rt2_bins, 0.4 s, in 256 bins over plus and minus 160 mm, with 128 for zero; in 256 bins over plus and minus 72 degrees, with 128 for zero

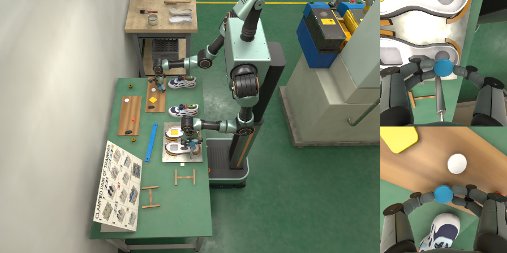R 528 -264 887, 0 0 -100, 51 -86 0, 29, tips 0 -25 129, 12 22 130, -12 22 130. L 297 237 936, -15 0 -99, -99 -2 15, 29, tips 0 25 129, 12 -22 130, -12 -22 130. Base. Camera 345 1001 2323, -2 -54 -84, -100 1 2

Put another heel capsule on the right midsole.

0 128 128 128 128 128 128 225 128 128 128 128 128 128 128 128 128 125 128 116 128 128 128 226 128 128 128 128 128 128 128 128 128 128 128 128
